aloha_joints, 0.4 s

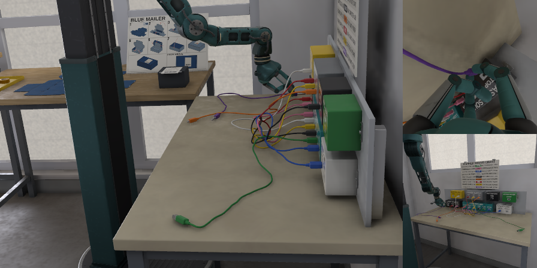R joints -39 26 58 -1 -83 29, 521 291 37, 65 11 -75, 74 13 66, 21, tips 0 30 105, 12 7 149, -12 7 150. Torso joints 775. Base. Camera 868 -1564 554, -34 88 -33, 94 33 -7
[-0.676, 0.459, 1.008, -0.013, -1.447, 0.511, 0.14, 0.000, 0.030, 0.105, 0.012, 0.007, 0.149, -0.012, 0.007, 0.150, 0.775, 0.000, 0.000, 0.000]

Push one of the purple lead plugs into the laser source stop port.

[-0.654, 0.456, 1.024, -0.013, -1.459, 0.480, 0.04, 0.000, 0.029, 0.105, -0.006, -0.003, 0.138, 0.006, -0.003, 0.138, 0.775, 0.000, 0.000, 0.000]
